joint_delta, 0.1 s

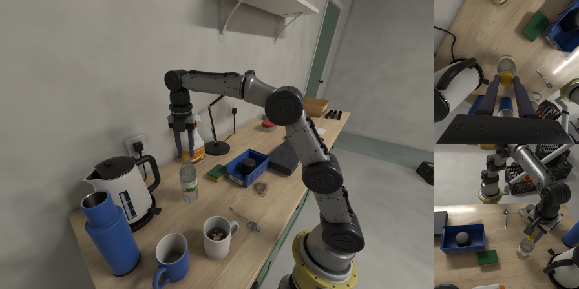R joints -17 29 -1 60 0 92 -110, 470 140 220, 0 0 -100, -81 -59 0, 30. Camera 60 432 523, 58 -65 -48, -74 -67 0

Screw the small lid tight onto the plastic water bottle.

R500498509509501492755470
